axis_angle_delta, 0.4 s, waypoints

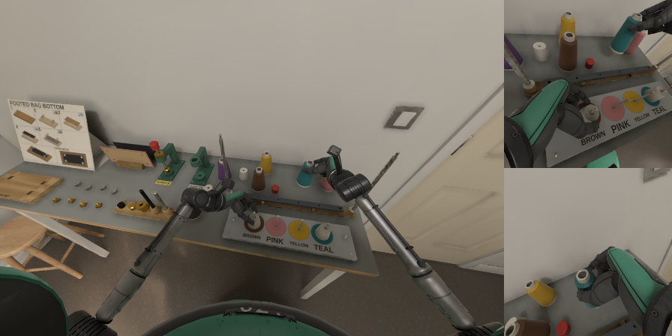R 562 -183 147, 53 58 -62, 74 -67 1, 26, tips 14 17 124, 14 72 125, 6 44 64, -10 41 57, -22 41 52. L 388 23 61, -31 -67 -68, -95 16 27, 25, tips 15 -19 124, 16 -72 125, 6 -45 63, -10 -42 56, -22 -42 51. Base. Head 4 44. Camera 90 6 595, 71 5 -71, 7 -100 0

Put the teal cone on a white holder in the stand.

right position: -8.4 -2.3 3.8; rotation: -0.02 0.00 1.00 12.2; gripper: 1.1; thumb: 0.1 1.8 -0.3; index: 0.2 -1.8 -0.4; middle: 0.0 0.2 -0.1; ring: 0.0 0.2 -0.1; little: 0.0 0.0 0.0
left position: 0.1 -1.0 5.8; rotation: 0.03 -0.26 0.97 9.1; gripper: 4.5; thumb: 0.0 1.3 0.0; index: 0.0 -1.6 0.0; middle: 0.0 0.1 0.9; ring: 0.0 0.2 0.6; little: 0.1 0.3 0.6
base: 0.0 0.0 0.0
